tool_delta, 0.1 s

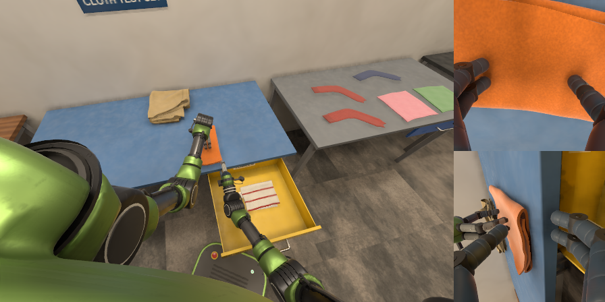R -22 811 455, -21 42 88, 10 91 -41, 49, tips 0 -34 145, 12 33 146, -12 33 146. L -123 801 636, 0 100 0, -24 0 97, 90, tips 0 54 145, 12 -53 147, -12 -53 147. Base. Head 20 55. Camera 1633, 0 82 57, 100 0 0

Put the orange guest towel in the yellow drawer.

R500500500500500500501t500500500i500500500m500500500 L498499501500500500501i500500500m500500500 B500500500
